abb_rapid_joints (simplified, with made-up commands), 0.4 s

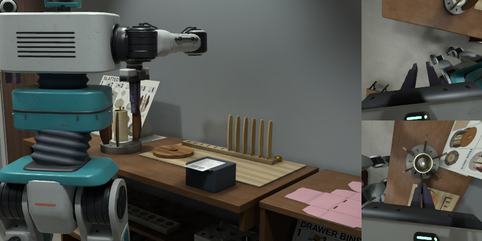R joints 90 27 -92 89 90 -88 -1, 494 -108 174, 0 0 -100, 89 -45 0, 5. L joints 113 76 -88 133 111 -104 44, 300 300 308, 0 0 -100, -26 -97 0, 30. Torso joints 403. Base. Camera -1257 -539 482, 97 14 -19, 14 -99 0
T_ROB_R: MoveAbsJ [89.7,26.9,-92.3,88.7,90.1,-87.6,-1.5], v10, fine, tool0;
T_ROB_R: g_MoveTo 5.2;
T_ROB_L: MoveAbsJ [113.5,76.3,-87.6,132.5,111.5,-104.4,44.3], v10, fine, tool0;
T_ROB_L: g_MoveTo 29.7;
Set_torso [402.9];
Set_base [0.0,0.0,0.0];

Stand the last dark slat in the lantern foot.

T_ROB_R: MoveAbsJ [89.1,24.7,-92.3,87.6,89.4,-87.2,-1.5], v40, fine, tool0;
T_ROB_R: g_MoveTo 0.2;
T_ROB_L: MoveAbsJ [113.4,76.3,-87.6,132.5,111.5,-104.4,44.2], v10, fine, tool0;
Set_base [-0.1,0.0,0.0];
